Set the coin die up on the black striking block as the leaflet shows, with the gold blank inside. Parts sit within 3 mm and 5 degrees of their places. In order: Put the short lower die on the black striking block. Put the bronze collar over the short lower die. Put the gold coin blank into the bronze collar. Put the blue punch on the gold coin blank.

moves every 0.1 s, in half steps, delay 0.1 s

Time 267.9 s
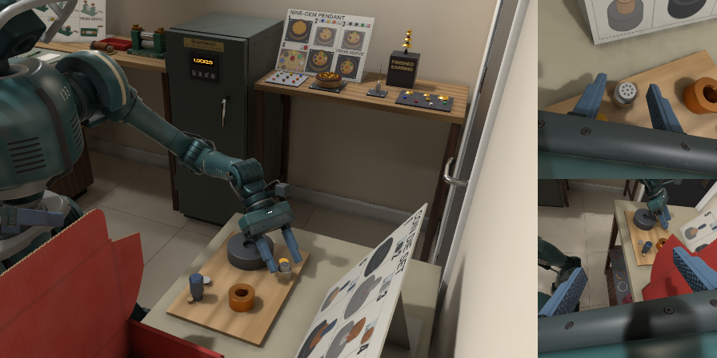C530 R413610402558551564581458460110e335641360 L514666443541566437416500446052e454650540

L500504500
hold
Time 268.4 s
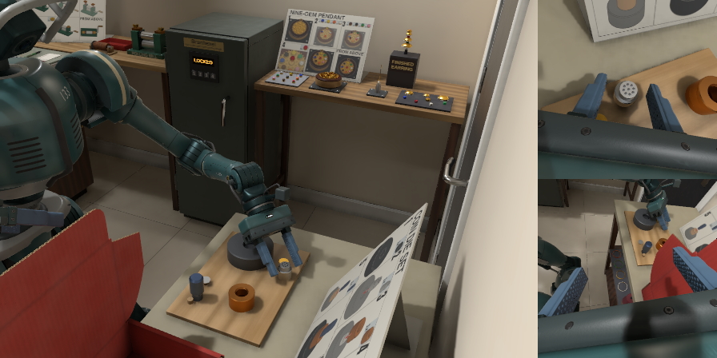C530 R413610402558551564581458460110e335641360 L514668443541566437416500446052e453651540

hold
hold
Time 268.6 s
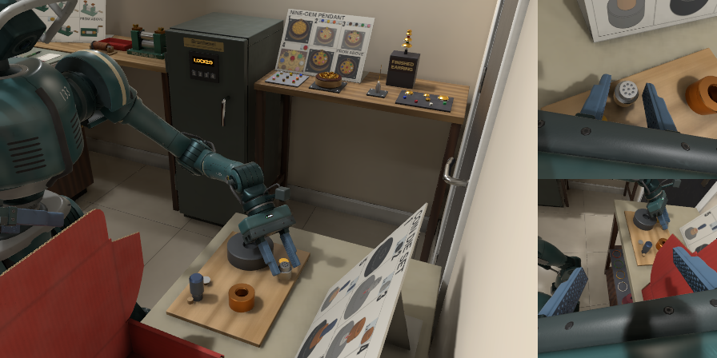C530 R413610402558551564581458460110e335641360 L514668443541566437416500446037e453651540

hold
hold
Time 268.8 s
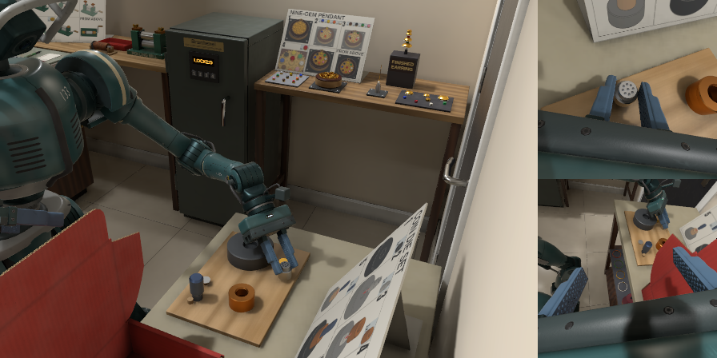C530 R413610402558551564581458460110e335641360 L514668442541566437416500446029e453651540

L500496500
L499482503
L495462504
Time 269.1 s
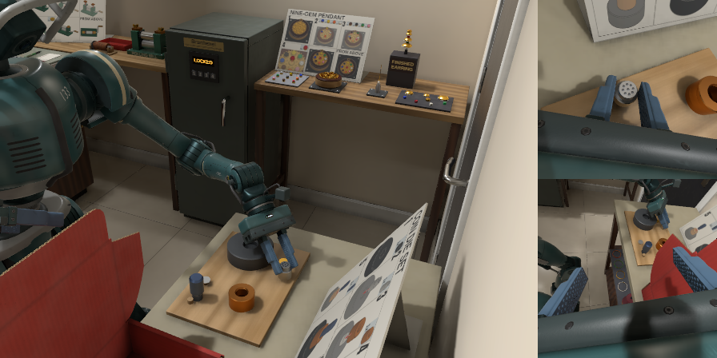C530 R413610402558551564581458460110e335641360 L514668443541566437416500446029e453651540

L482446515500502500500
L467438528500506500500
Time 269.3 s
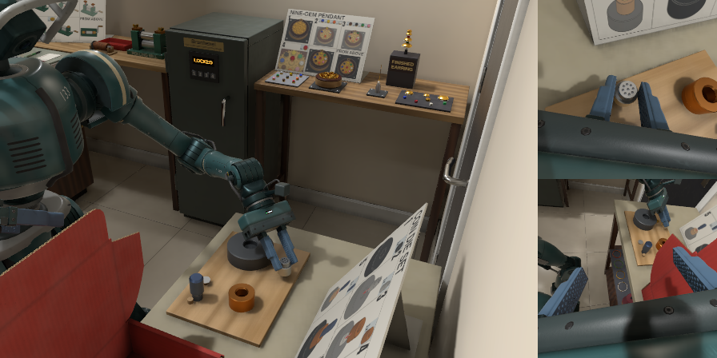C530 R413610402558551564581458460110e335641360 L513664443541566437416500446029e454650540

L450456545500508500500
L437482551500508500500
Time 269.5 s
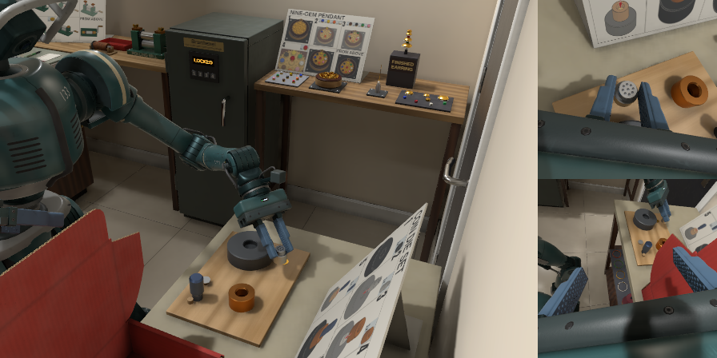C530 R413610402558551564581458460110e335641360 L511659445540566436415500447029e455648544

L439498551500508500500e468504562
L449506543500506500500
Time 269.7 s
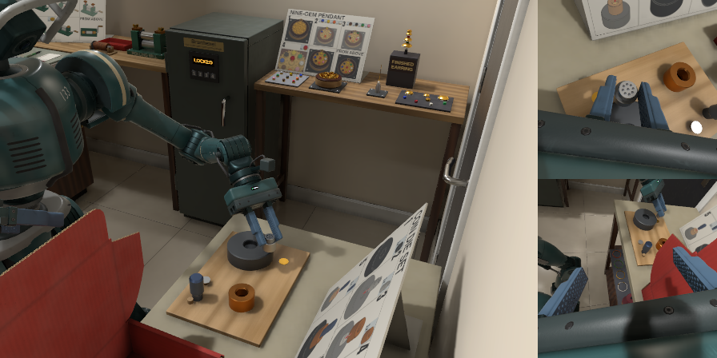C530 R413610402558551564581458460110e335641360 L503655451538565435414500450029e453648551

L466510529500504500500
L481510517
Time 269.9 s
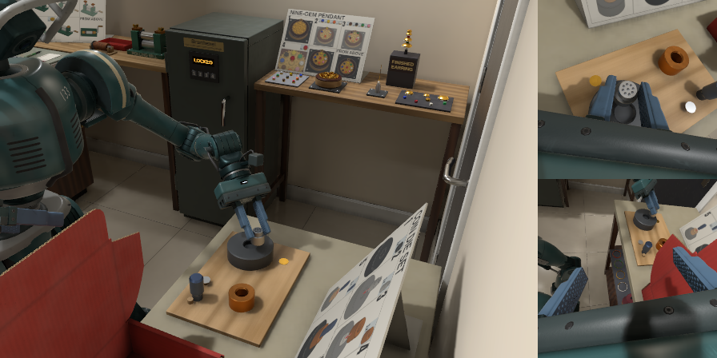C530 R413610402558551564581458460110e335641360 L498655456537565434412500452029e449648556

L492508507
hold
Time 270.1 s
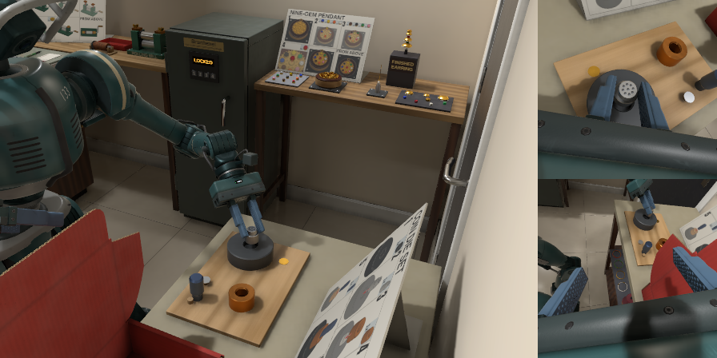C530 R413610402558551564581458460110e335641360 L495656458536566434412500452029e448648559

L498500501
hold
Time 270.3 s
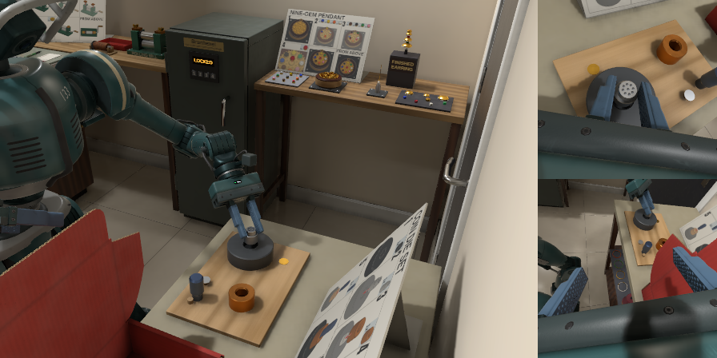C530 R413610402558551564581458460110e335641360 L495657459536565434412500452029e447648560

L500502500
L501508502
L500516500
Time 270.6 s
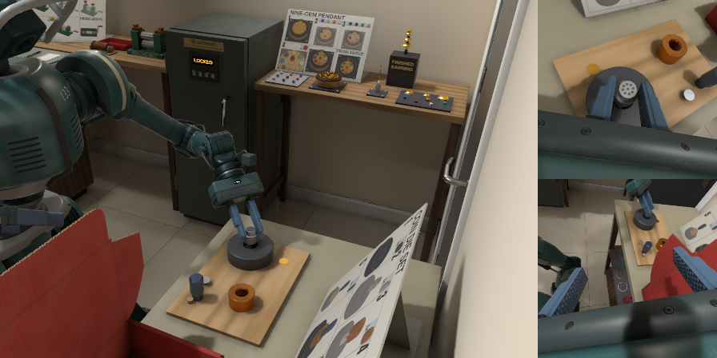C530 R413610402558551564581458460110e335641360 L495657459536566434412500452029e447648560

L500518500
L500516500
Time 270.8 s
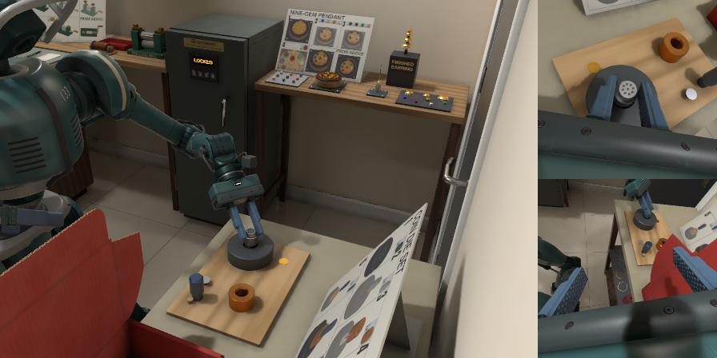C530 R413610402558551564581458460110e335641360 L495659459536566434412500452029e447649560

L500514500
L500514500
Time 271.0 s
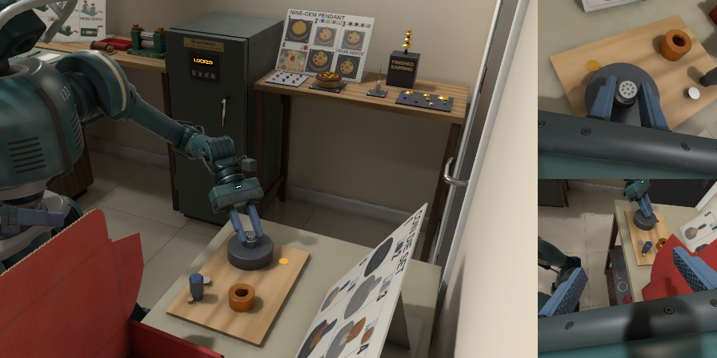C530 R413610402558551564581458460110e335641360 L495661459536566434412500452029e446649560

L500510500
hold
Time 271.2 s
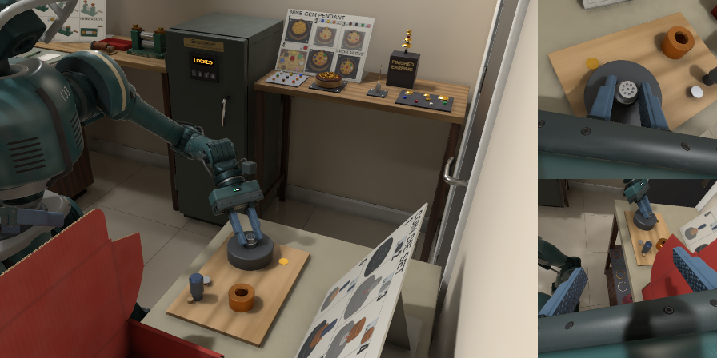C530 R413610402558551564581458460110e335641360 L495662459536566434412500452029e445650560

hold
L500504500501500502540
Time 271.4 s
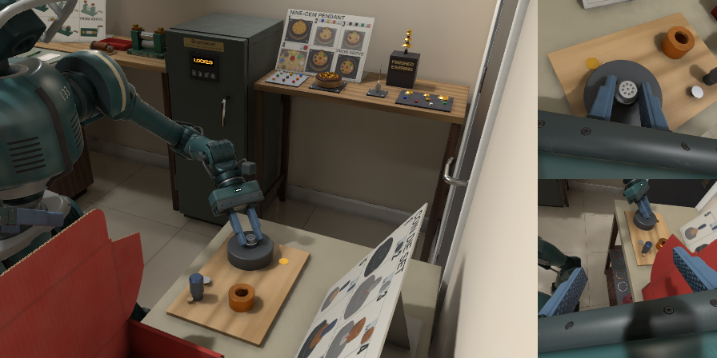C530 R413610402558551564581458460110e335641360 L495662459536565433412500452029e445650560

L500504500501500502540
L500504500500500500540
